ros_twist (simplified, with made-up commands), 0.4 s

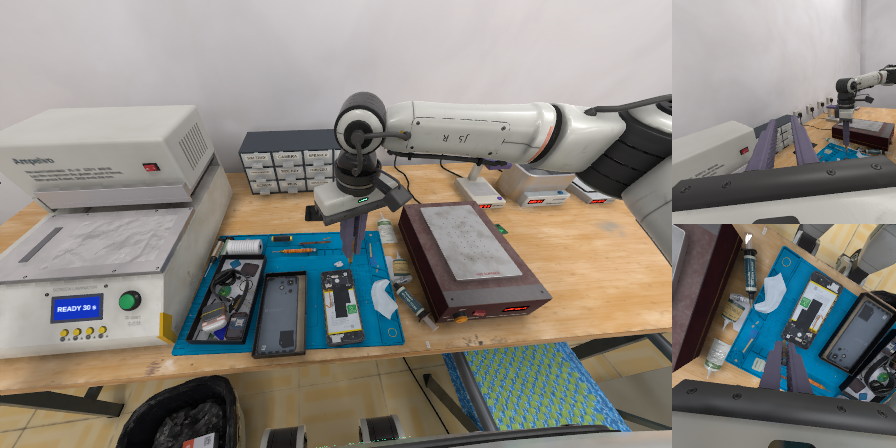R 438 -64 105, 0 0 -100, -34 94 0, 9. L 377 344 354, 73 -68 1, -68 -73 0, 24. Base. Head -5 46. Camera 150 -7 479, 69 -6 -72, -9 -100 0

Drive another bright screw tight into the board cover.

right_twist: {linear: {x: -0.003, y: 0.000, z: -0.015}, angular: {x: 0.00, y: 0.00, z: 0.00}}
right_gripper: {position: 0.000}
left_twist: {linear: {x: 0.000, y: 0.000, z: 0.000}, angular: {x: 0.00, y: 0.00, z: 0.00}}
left_gripper: {position: 0.024}
cmd_vel: {linear: {x: 0.000, y: 0.000}, angular: {z: 0.000}}
head: {pan: 0.00, tilt: 0.00}
